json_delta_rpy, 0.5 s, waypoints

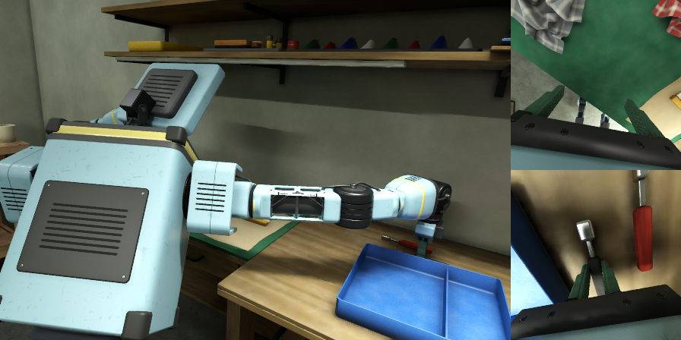R 235 -847 19, -1 -1 -100, 88 -48 0, 22. L 476 81 169, 0 0 -100, 0 -100 0, 110. Base. Camera -710 -414 513, 96 9 -27, 11 -99 5

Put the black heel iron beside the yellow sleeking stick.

{"right": {"position": {"x": 4.2, "y": 3.6, "z": 27.9}, "grip": 0.08}, "left": {"position": {"x": 0.0, "y": 0.1, "z": 0.0}}, "base": {"forward": 0.0, "left": -0.2, "turn_left": 0.0}}
